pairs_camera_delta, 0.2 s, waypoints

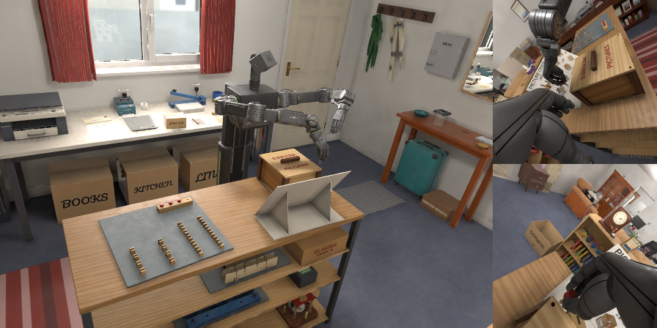R 398 -34 1896, -7 88 47, 70 38 -61, 10, tips 13 28 104, 17 50 106, 3 52 105, -10 44 102, -23 47 92. L 511 -204 2075, -9 87 48, 48 -39 79, 81, tips 13 10 103, 18 -89 104, 3 -90 105, -11 -90 102, -24 -88 86. Base. Camera 1079, 9 -87 -48

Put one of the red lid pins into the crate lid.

R: position x=+2 y=+14 z=+7 rotation rx=+0.1 ry=-0.2 rz=-0.5 grip=-10 thumb thumb_x=+1 thumb_y=+15 thumb_z=-5 index index_x=+0 index_y=-10 index_z=-3 middle middle_x=+0 middle_y=-5 middle_z=-2 ring ring_x=+0 ring_y=+0 ring_z=+0 | L: position x=-1 y=+0 z=-1 | base forward=+0 left=+0 turn_left=+0.0
